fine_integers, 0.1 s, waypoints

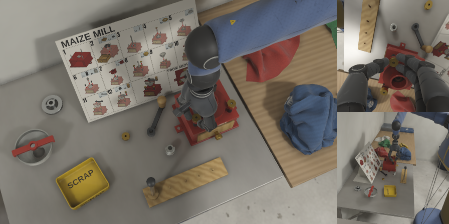R 598 -218 141, -1 1 -100, 99 10 -1, 17, tips 0 -21 176, 15 18 178, -15 19 178. Base. Camera 249 66 1213, 35 -19 -92, -50 -86 -1
59829,-21824,14148,-20963,-23242,-23,1687,0,-2083,17643,1517,1800,17828,-1517,1908,17789,0,0,0

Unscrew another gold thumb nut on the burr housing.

59829,-21829,14136,-20923,-23278,-33,66,0,-870,17143,1517,787,17424,-1517,997,17487,3,-2,-6
